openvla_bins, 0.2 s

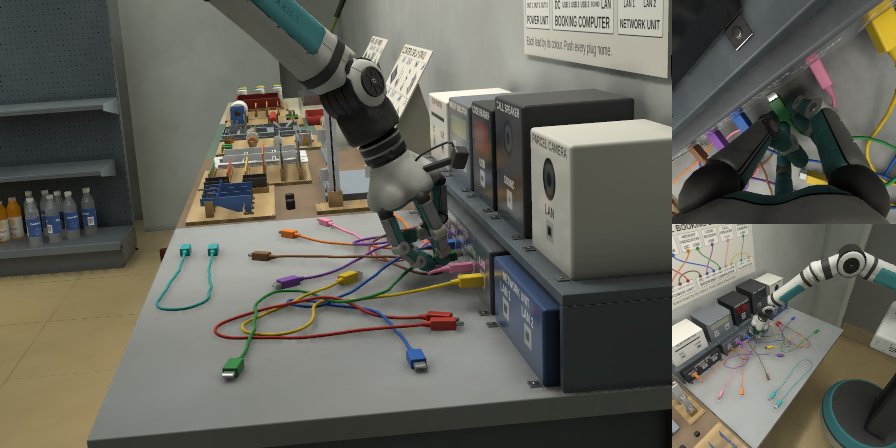R 139 39 1265, 47 85 23, -88 47 5, 30, tips 0 28 100, 14 -2 147, 12 17 147, -12 16 147, -14 -3 147. Base. Camera 379, -7 -97 -23

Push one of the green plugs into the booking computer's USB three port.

128 129 129 128 128 128 48 128 128 128 128 128 128 128 128 128 128 128 128 128 128 128 128 128 128
